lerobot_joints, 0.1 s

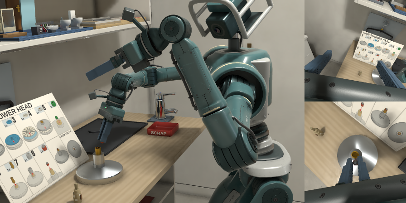R joints 82 11 -81 93 -116 80 48, 496 72 138, 36 24 -90, 56 -83 0, 13. L joints 24 75 37 115 -92 89 13, 402 436 446, 88 -17 -44, -17 -98 3, 110. Torso joints 370. Base. Camera 201 1369 606, 8 -96 -25, -100 -7 -4
{"right_j1.pos": 82.3, "right_j2.pos": 10.9, "right_j3.pos": -81.1, "right_j4.pos": 93.0, "right_j5.pos": -115.8, "right_j6.pos": 80.4, "right_j7.pos": 47.6, "right_grip.pos": 12, "left_j1.pos": 24.2, "left_j2.pos": 75.4, "left_j3.pos": 36.9, "left_j4.pos": 114.7, "left_j5.pos": -92.3, "left_j6.pos": 89.2, "left_j7.pos": 12.6, "left_grip.pos": 100, "t1.pos": 370.4, "forward.pos": 0.0, "left.pos": 0.0, "turn_left.pos": 0.0}

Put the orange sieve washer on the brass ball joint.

{"right_j1.pos": 82.2, "right_j2.pos": 9.7, "right_j3.pos": -81.3, "right_j4.pos": 90.3, "right_j5.pos": -115.9, "right_j6.pos": 79.7, "right_j7.pos": 46.3, "right_grip.pos": 9, "left_j1.pos": 24.2, "left_j2.pos": 75.4, "left_j3.pos": 36.9, "left_j4.pos": 114.7, "left_j5.pos": -92.3, "left_j6.pos": 89.2, "left_j7.pos": 12.5, "left_grip.pos": 100, "t1.pos": 370.4, "forward.pos": -0.1, "left.pos": -0.1, "turn_left.pos": 0.0}
